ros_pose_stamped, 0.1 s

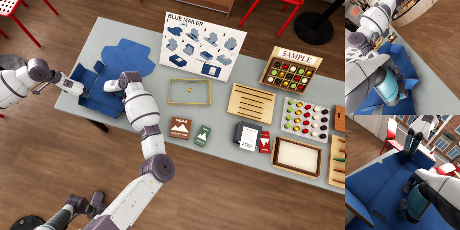R 735 6 797, -1 1 -100, -1 100 1, 9, tips 24 37 129, 27 78 131, 9 54 84. L 666 159 863, 15 3 -99, 0 100 3, 0, tips 26 -45 134, 27 -69 135, 9 -56 78. Base. Camera 377 -411 1936, 29 6 -96, 29 -96 2
right_pose: {position: {x: 0.7351, y: 0.0062, z: 0.7972}, orientation: {x: 0.005, y: -1.000, z: -0.004, w: 0.004}}
right_gripper: {position: 0.0089}
right_thumb: {thumb_x: 0.0240, thumb_y: 0.0370, thumb_z: 0.1293}
right_index: {index_x: 0.0268, index_y: 0.0784, index_z: 0.1310}
right_middle: {middle_x: 0.0088, middle_y: 0.0542, middle_z: 0.0842}
left_pose: {position: {x: 0.6664, y: 0.1590, z: 0.8626}, orientation: {x: 0.003, y: 0.997, z: 0.013, w: 0.074}}
left_gripper: {position: 0.0000}
left_thumb: {thumb_x: 0.0260, thumb_y: -0.0450, thumb_z: 0.1336}
left_index: {index_x: 0.0273, index_y: -0.0694, index_z: 0.1351}
left_middle: {middle_x: 0.0088, middle_y: -0.0557, middle_z: 0.0785}
base: {forward: 0.0000, left: 0.0000, turn_left: 0.000}

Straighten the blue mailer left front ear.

right_pose: {position: {x: 0.7337, y: 0.0065, z: 0.7850}, orientation: {x: 0.006, y: -1.000, z: -0.005, w: 0.006}}
right_gripper: {position: 0.0143}
right_thumb: {thumb_x: 0.0239, thumb_y: 0.0339, thumb_z: 0.1319}
right_index: {index_x: 0.0257, index_y: 0.0828, index_z: 0.1337}
right_middle: {middle_x: 0.0088, middle_y: 0.0542, middle_z: 0.0802}
left_pose: {position: {x: 0.6674, y: 0.1589, z: 0.8601}, orientation: {x: 0.003, y: 0.997, z: 0.013, w: 0.072}}
left_gripper: {position: 0.0104}
left_thumb: {thumb_x: 0.0249, thumb_y: -0.0350, thumb_z: 0.1336}
left_index: {index_x: 0.0263, index_y: -0.0804, index_z: 0.1351}
left_middle: {middle_x: 0.0088, middle_y: -0.0557, middle_z: 0.0855}
base: {forward: 0.0001, left: 0.0000, turn_left: 0.000}
